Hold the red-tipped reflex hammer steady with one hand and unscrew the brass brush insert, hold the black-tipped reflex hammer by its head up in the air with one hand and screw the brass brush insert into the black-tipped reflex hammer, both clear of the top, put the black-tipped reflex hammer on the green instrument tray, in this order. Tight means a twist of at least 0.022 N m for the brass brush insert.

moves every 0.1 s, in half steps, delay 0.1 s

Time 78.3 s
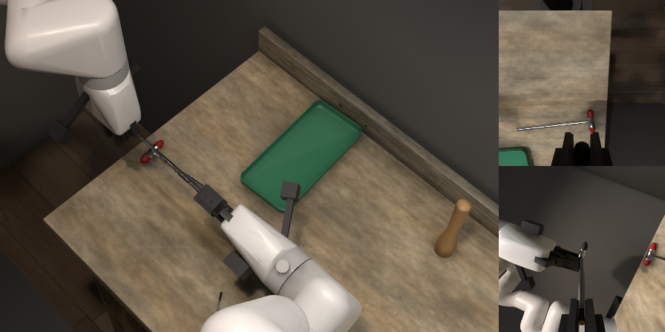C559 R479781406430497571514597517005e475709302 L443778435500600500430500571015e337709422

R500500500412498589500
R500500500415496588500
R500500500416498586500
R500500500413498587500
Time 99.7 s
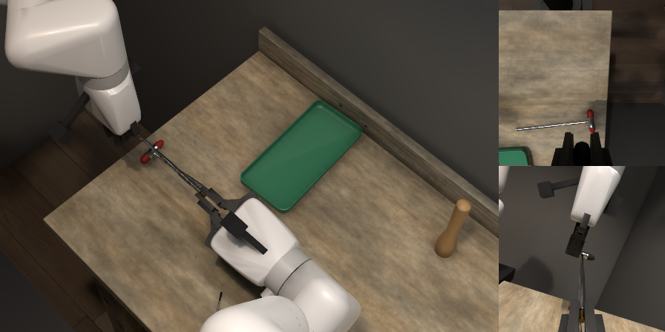C559 R479781406430498571569472567005e475709302 L443778435500600500430500571015e337709422

R500500500415498588500
R500500500415498588500
R500500500413498587500
R500500500413498587500
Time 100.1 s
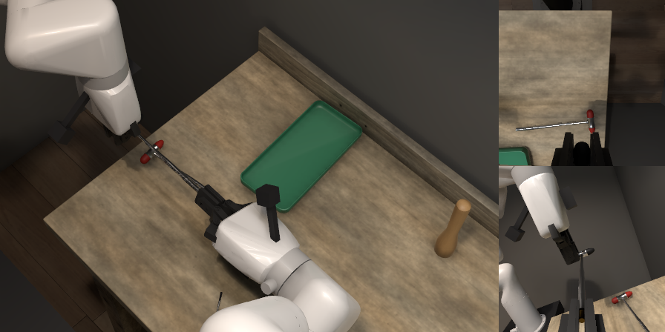C559 R479781406430498571561549562005e475709302 L443778435500600500430500571015e337709422

R500500500415498588500
R500500500415498588500
R500500500415498588500
R500500500413496587500
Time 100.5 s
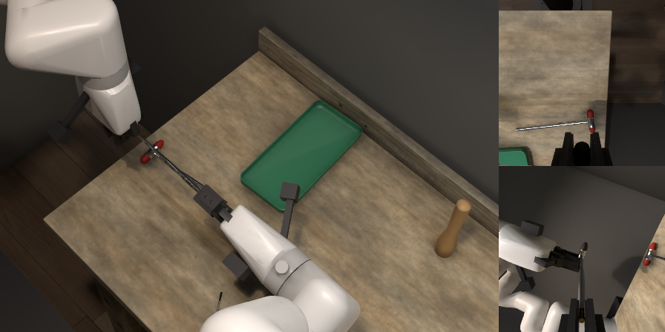C559 R479781406430497571514598517005e475709302 L443778435500600500430500571015e337709422

R500500500412496589500
R500500500415498588500
R500500500416498586500
R500500500413498587500
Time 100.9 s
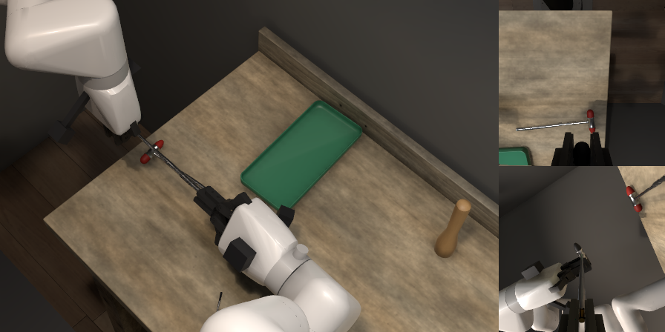C559 R479781406430497571451575455005e475709302 L443778435500600500430500571015e337709422

R500498500413496587500
R500500500415496588500
R500500500416498586500
R500500500415498588500
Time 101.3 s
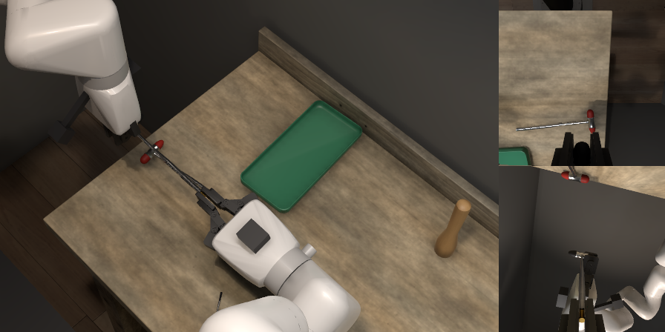C559 R479781406430498571429511430005e475709302 L443778435500600500430500571015e337709422

R500498500413498587500
R499500502414498589500
R500500500415498588500
R500500500414496589500
